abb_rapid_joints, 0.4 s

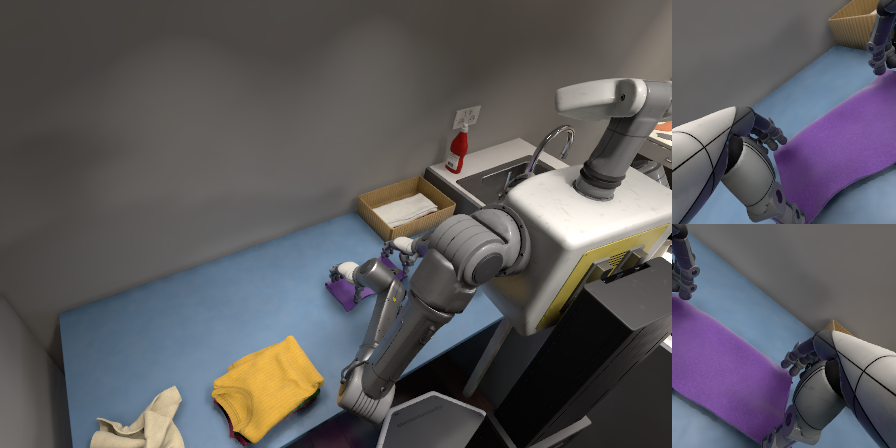R joints 52 21 -104 100 1 -75 109, 498 54 62, 9 2 -100, 98 19 9, 85, tips 10 -1 134, 25 103 136, 7 99 135, -11 100 131. L joints -8 30 -38 115 -18 -65 61, 458 250 62, 9 1 -100, -98 -19 -9, 86, tips 10 0 134, 25 -102 135, 6 -103 136, -11 -102 131. Torso joints 905. Base. Camera -290 675 1081, 68 -33 -66, -39 -92 5
T_ROB_R: MoveAbsJ [51.6,21.4,-103.7,100.0,0.6,-74.9,108.8], vmax, fine, tool0;
T_ROB_R: g_MoveTo 85.4;
T_ROB_R: Set_thumb [10.1,-0.7,134.3];
T_ROB_R: Set_index [24.9,102.6,135.7];
T_ROB_R: Set_middle [6.5,99.0,135.3];
T_ROB_R: Set_ring [-11.3,99.6,130.9];
T_ROB_L: MoveAbsJ [-8.0,30.0,-37.9,115.0,-17.7,-65.2,60.6], vmax, fine, tool0;
T_ROB_L: g_MoveTo 86.1;
T_ROB_L: Set_thumb [10.3,-0.2,134.1];
T_ROB_L: Set_index [24.8,-102.0,135.4];
T_ROB_L: Set_middle [6.0,-102.9,135.5];
T_ROB_L: Set_ring [-11.3,-101.6,131.3];
Set_torso [904.7];
Set_base [0.0,0.0,0.0];

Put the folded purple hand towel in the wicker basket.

T_ROB_R: MoveAbsJ [48.8,20.0,-104.9,100.1,-4.9,-79.1,111.1], vmax, fine, tool0;
T_ROB_R: g_MoveTo 63.2;
T_ROB_R: Set_thumb [12.6,11.3,134.1];
T_ROB_R: Set_index [24.7,90.9,135.3];
T_ROB_R: Set_middle [6.5,91.2,135.2];
T_ROB_R: Set_ring [-11.3,90.0,130.9];
T_ROB_L: MoveAbsJ [-11.2,29.4,-38.4,114.3,-23.6,-60.4,62.4], vmax, fine, tool0;
T_ROB_L: g_MoveTo 64.0;
T_ROB_L: Set_thumb [12.2,-12.2,134.1];
T_ROB_L: Set_index [24.8,-92.1,135.4];
T_ROB_L: Set_middle [6.0,-92.4,135.5];
T_ROB_L: Set_ring [-11.3,-93.0,131.3];
